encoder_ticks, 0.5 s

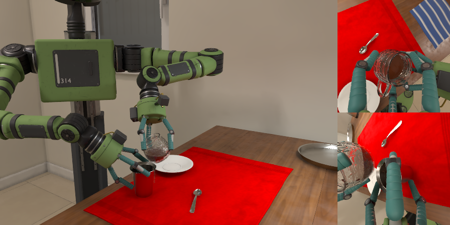R joints 59 10 -79 84 -104 42 -172, 463 192 67, 7 77 -63, 84 -39 -39, 83. L joints 88 68 -99 136 -134 71 119, 469 231 139, 59 -2 -81, 53 -75 40, 77. Torso joints 677. Camera 1202 121 421, -95 19 -23, 20 98 0
2714,2164,1146,3001,863,2523,87,83,3044,2820,917,3598,521,2854,3400,77,677

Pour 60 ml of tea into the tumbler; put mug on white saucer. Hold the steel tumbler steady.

2714,2164,1146,2999,864,2524,87,73,3002,3049,934,3552,727,2510,3214,62,677
